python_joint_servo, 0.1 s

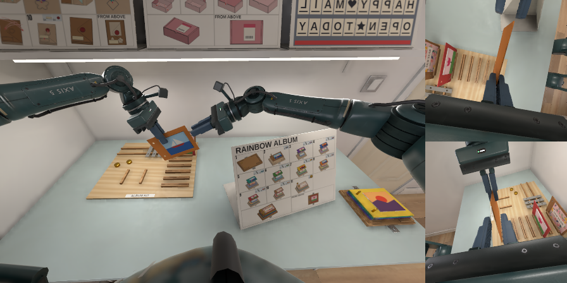R joints 95 23 -97 82 -33 44 -63, 499 90 292, -10 87 -48, 99 10 -2, 20. L joints 105 53 -100 96 -64 75 -45, 485 197 258, 1 -39 -92, -100 -8 3, 4. Torso joints 439. Base. Head 4 39. Camera 115 6 558, 78 5 -63, 7 -100 0
right.servo_j([1.650, 0.408, -1.694, 1.423, -0.578, 0.765, -1.094])
right.gripper.move(0.020)
left.servo_j([1.832, 0.921, -1.752, 1.667, -1.114, 1.316, -0.791])
left.gripper.move(0.004)
torso.move(0.439)
base.move(0.000, 0.000, 0.000)
head.move(0.068, 0.681)

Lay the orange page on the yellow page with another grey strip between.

right.servo_j([1.639, 0.372, -1.704, 1.423, -0.588, 0.728, -1.073])
left.gripper.move(0.000)
head.move(0.068, 0.678)
